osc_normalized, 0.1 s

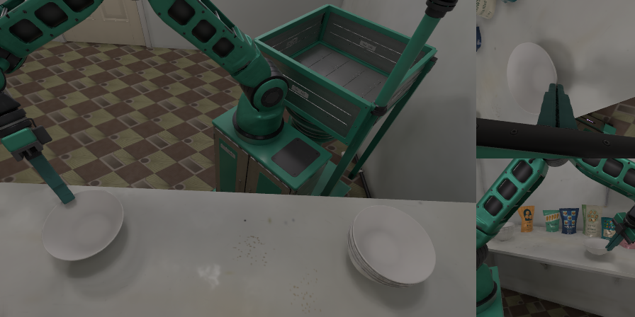R 854 -110 77, 0 57 -82, 0 -82 -57, 2. Camera 808 360 626, -46 -42 -79, -72 69 5

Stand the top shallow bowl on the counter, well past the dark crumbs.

[0.005, -0.004, -0.026, 0.000, 0.000, 0.000, 1.00]
